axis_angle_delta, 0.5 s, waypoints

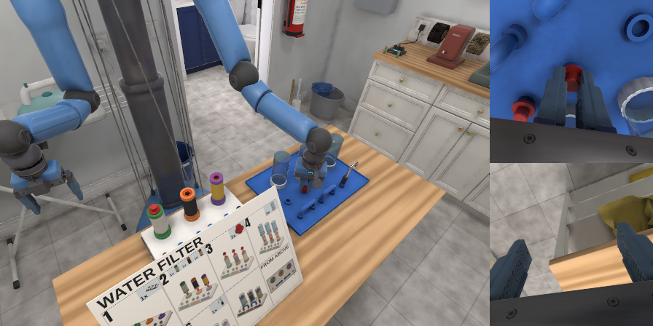R 351 -343 148, 0 0 -100, 0 100 0, 94. L 556 373 38, -6 5 -100, -64 -76 0, 16. Base. Camera 973 -104 727, -63 35 -70, 47 88 2

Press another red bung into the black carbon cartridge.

left position: 0.0 -0.3 3.9; rotation: 0.00 -0.04 -1.00 3.0; gripper: 0.0
base: 0.0 0.0 0.0
